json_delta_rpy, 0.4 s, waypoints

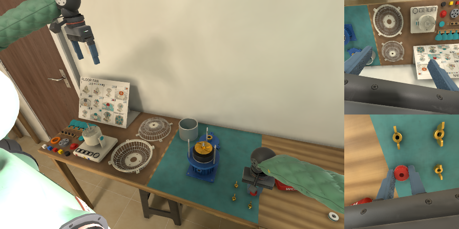R 641 -345 804, 0 0 -100, -21 98 0, 27. L 516 348 1334, 0 0 -100, 8 100 0, 110. Base. Camera 108 -363 1571, 64 49 -59, 56 -82 -8

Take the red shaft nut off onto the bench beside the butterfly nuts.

{"right": {"position": {"x": -0.3, "y": 0.7, "z": -10.6}, "rotation": {"roll": 0.0, "pitch": -0.1, "yaw": 0.1}, "grip": 0.14}, "left": {"position": {"x": -0.8, "y": 0.4, "z": 0.2}, "rotation": {"roll": 0.2, "pitch": 0.4, "yaw": 0.8}}, "base": {"forward": 0.2, "left": 0.0, "turn_left": 0.0}}
